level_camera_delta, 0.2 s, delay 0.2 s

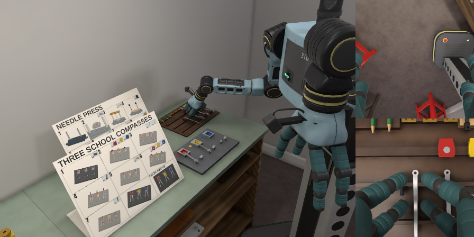R 27 758 1343, -38 87 32, 64 0 77, 14, tips 19 -15 131, 19 15 131, -19 15 131, -19 -15 131. L 208 346 387, 0 100 0, -17 0 99, 112, tips 19 66 131, 19 -66 131, -19 -66 131, -19 66 131. Base. Camera 814, -2 51 86, 100 5 0

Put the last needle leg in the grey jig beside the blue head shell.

R500503501500500500499i500500500r500500500 L500500500 B500500500
